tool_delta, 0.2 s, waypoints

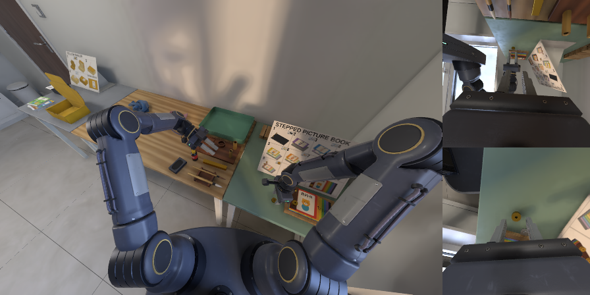R 269 709 276, 0 100 0, 2 0 100, 42. L -36 555 447, 78 50 -38, 44 0 90, 24. Base. Head 4 50. Camera 1519, 0 77 64, 100 0 0

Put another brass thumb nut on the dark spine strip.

R500500521500500500500 L500500500 B500500500
